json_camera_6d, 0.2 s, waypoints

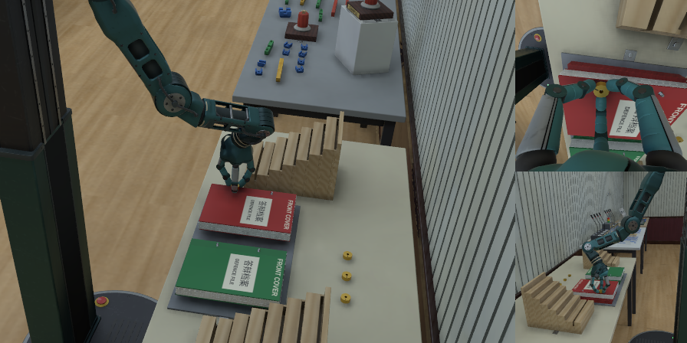R -65 37 1840, -6 82 57, 85 34 -39, 20, tips 0 -19 152, 16 9 152, -16 9 152. Base. Camera 1900, 6 -82 -57
{"arm": {"position": [-0.065, 0.037, 1.840], "rotation": [0.516, -0.462, 0.721, 0.854, 0.341, -0.393], "gripper": 0.020, "thumb": [0.000, -0.019, 0.152], "index": [0.016, 0.009, 0.152], "middle": [-0.016, 0.009, 0.152]}, "base": [0.000, 0.000, 0.000]}

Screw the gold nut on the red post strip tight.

{"arm": {"position": [-0.065, 0.037, 1.840], "rotation": [0.518, -0.467, 0.717, 0.854, 0.336, -0.398], "gripper": 0.027, "thumb": [0.000, -0.022, 0.152], "index": [0.019, 0.011, 0.153], "middle": [-0.019, 0.011, 0.152]}, "base": [0.000, 0.000, 0.001]}
